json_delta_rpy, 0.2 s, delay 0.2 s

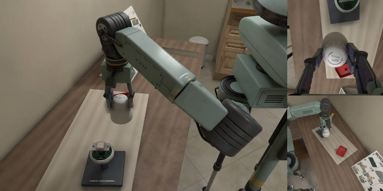R 629 52 210, 0 0 -100, 99 -15 0, 53. Base. Camera 553 578 664, 0 -77 -63, -100 0 0

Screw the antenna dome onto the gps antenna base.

{"arm": {"position": {"x": 12.6, "y": 29.6, "z": 3.1}, "rotation": {"roll": 0.3, "pitch": 0.1, "yaw": 7.4}, "grip": 0.33}}
